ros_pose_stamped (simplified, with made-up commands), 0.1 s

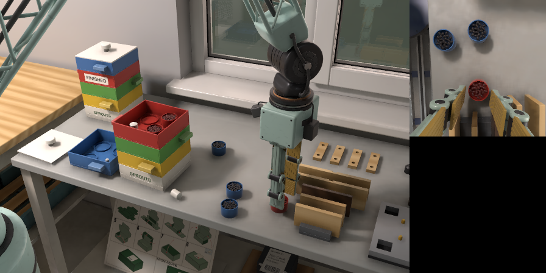R 517 -482 55, 0 0 -100, 99 -16 0, 50. Base. Camera -321 -714 739, 76 39 -52, 44 -90 -3
pose: {position: {x: 0.5175, y: -0.4820, z: 0.0553}, orientation: {x: -0.762, y: -0.648, z: -0.001, w: 0.002}}
gripper: {position: 0.0495}
base: {forward: 0.0000, left: 0.0000, turn_left: 0.000}

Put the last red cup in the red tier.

pose: {position: {x: 0.5175, y: -0.4820, z: 0.0443}, orientation: {x: -0.762, y: -0.648, z: -0.001, w: 0.001}}
